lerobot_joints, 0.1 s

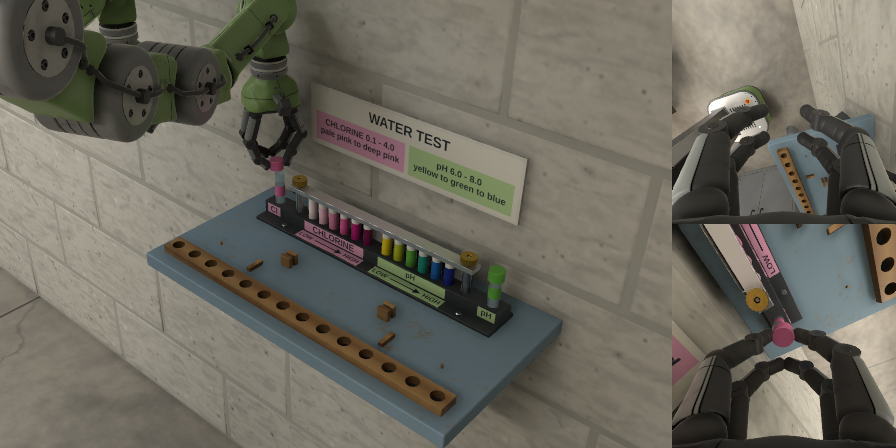R joints -24 50 8 38 139 119 9, 629 41 113, -1 -1 -100, -90 44 0, 18, tips 19 -17 146, 18 16 146, -18 6 143, -18 -6 142. L joints 6 -19 86 42 126 140 -80, 494 245 155, 0 0 -100, 94 -34 0, 34, tips 19 25 147, 18 -25 147, -18 -25 147, -18 25 147. Torso joints 797. Base. Camera -230 -861 770, 63 56 -54, 66 -75 1
{"right_j1.pos": -23.5, "right_j2.pos": 50.1, "right_j3.pos": 8.3, "right_j4.pos": 38.0, "right_j5.pos": 139.2, "right_j6.pos": 119.4, "right_j7.pos": 9.3, "right_grip.pos": 14, "right_thumb_x.pos": 18.8, "right_thumb_y.pos": -17.5, "right_thumb_z.pos": 146.2, "right_index_x.pos": 18.4, "right_index_y.pos": 16.5, "right_index_z.pos": 146.4, "right_middle_x.pos": -18.4, "right_middle_y.pos": 5.6, "right_middle_z.pos": 142.7, "right_ring_x.pos": -18.4, "right_ring_y.pos": -5.8, "right_ring_z.pos": 142.5, "left_j1.pos": 6.3, "left_j2.pos": -19.2, "left_j3.pos": 86.3, "left_j4.pos": 41.8, "left_j5.pos": 126.1, "left_j6.pos": 139.9, "left_j7.pos": -80.1, "left_grip.pos": 27, "left_thumb_x.pos": 18.7, "left_thumb_y.pos": 24.9, "left_thumb_z.pos": 146.9, "left_index_x.pos": 18.4, "left_index_y.pos": -25.1, "left_index_z.pos": 146.9, "left_middle_x.pos": -18.4, "left_middle_y.pos": -24.8, "left_middle_z.pos": 146.5, "left_ring_x.pos": -18.4, "left_ring_y.pos": 24.7, "left_ring_z.pos": 146.5, "t1.pos": 797.5, "forward.pos": 0.0, "left.pos": 0.0, "turn_left.pos": 0.0}

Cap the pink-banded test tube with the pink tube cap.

{"right_j1.pos": -23.4, "right_j2.pos": 54.3, "right_j3.pos": 4.3, "right_j4.pos": 34.6, "right_j5.pos": 142.5, "right_j6.pos": 113.8, "right_j7.pos": 11.0, "right_grip.pos": 3, "right_thumb_x.pos": 18.8, "right_thumb_y.pos": -2.7, "right_thumb_z.pos": 140.0, "right_index_x.pos": 18.4, "right_index_y.pos": -4.9, "right_index_z.pos": 137.0, "right_middle_x.pos": -18.4, "right_middle_y.pos": -4.5, "right_middle_z.pos": 137.4, "right_ring_x.pos": -18.4, "right_ring_y.pos": 3.5, "right_ring_z.pos": 138.1, "left_j1.pos": 6.3, "left_j2.pos": -19.5, "left_j3.pos": 86.6, "left_j4.pos": 42.0, "left_j5.pos": 126.0, "left_j6.pos": 140.1, "left_j7.pos": -80.2, "left_grip.pos": 27, "left_thumb_x.pos": 18.8, "left_thumb_y.pos": 25.4, "left_thumb_z.pos": 146.7, "left_index_x.pos": 18.4, "left_index_y.pos": -25.4, "left_index_z.pos": 147.1, "left_middle_x.pos": -18.4, "left_middle_y.pos": -24.4, "left_middle_z.pos": 146.6, "left_ring_x.pos": -18.4, "left_ring_y.pos": 25.0, "left_ring_z.pos": 146.6, "t1.pos": 797.4, "forward.pos": -0.1, "left.pos": -0.1, "turn_left.pos": 0.0}
